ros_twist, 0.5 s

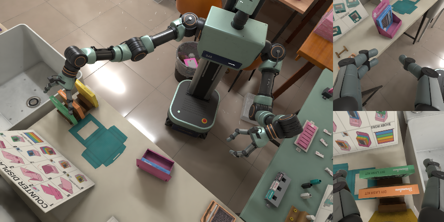R 703 -669 149, 63 -24 -74, -41 -91 -5, 126, tips 0 -94 134, 12 79 144, -12 102 130. L 643 131 219, 41 -65 -64, -90 -38 -20, 43, tips 0 31 145, 12 -30 146, -12 -30 147. Base. Camera 1022 -144 1039, -46 -4 -89, -32 94 12

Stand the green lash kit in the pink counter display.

right_twist: {linear: {x: -0.001, y: 0.000, z: -0.041}, angular: {x: 0.00, y: 0.00, z: 0.00}}
right_gripper: {position: 0.126}
right_thumb: {thumb_x: 0.000, thumb_y: 0.000, thumb_z: 0.000}
right_index: {index_x: 0.000, index_y: 0.000, index_z: 0.000}
right_middle: {middle_x: 0.000, middle_y: 0.000, middle_z: 0.000}
left_twist: {linear: {x: 0.000, y: 0.000, z: 0.000}, angular: {x: 0.00, y: 0.00, z: 0.00}}
left_gripper: {position: 0.044}
left_thumb: {thumb_x: 0.000, thumb_y: 0.000, thumb_z: 0.000}
left_index: {index_x: 0.000, index_y: 0.000, index_z: 0.000}
left_middle: {middle_x: 0.000, middle_y: 0.000, middle_z: 0.000}
cmd_vel: {linear: {x: 0.000, y: 0.000}, angular: {z: 0.000}}
